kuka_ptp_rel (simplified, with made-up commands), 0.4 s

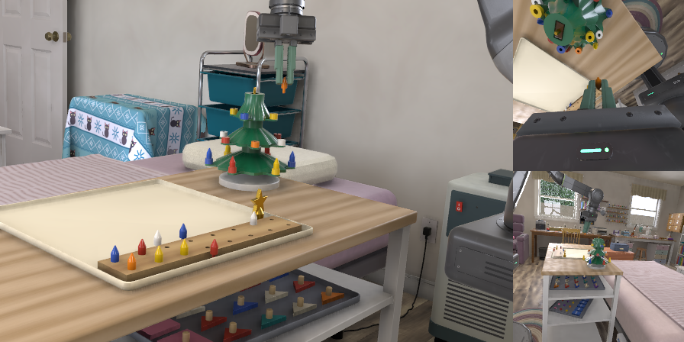R joints -12 39 65 11 86 -132, 580 93 1034, -20 15 -97, -61 -80 0, 10. Torso joints 447. Base. Camera -380 1074 1158, 70 -67 -22, -68 -73 6

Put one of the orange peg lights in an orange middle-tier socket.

PTP_REL {A1 5.76, A2 9.74, A3 -17.31, A4 -1.01, A5 8.45, A6 -4.24}
GRIP(8.2)
